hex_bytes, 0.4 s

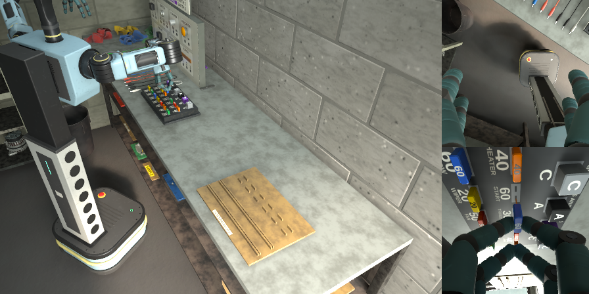R -266 873 1561, 27 89 -36, 87 -6 49, 1, tips 19 -6 130, 19 11 131, -19 3 130, -19 -6 130. L -720 567 1784, 0 100 0, 86 0 -50, 112, tips 19 66 131, 19 -66 131, -19 -66 131, -19 66 131. Base. Camera 1828, 1 63 78, 100 -1 0

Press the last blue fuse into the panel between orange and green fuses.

81D80183B800800800FFF800800800800800800800800800800800800800800800800800800000800800800800800800800800800800800800800800800
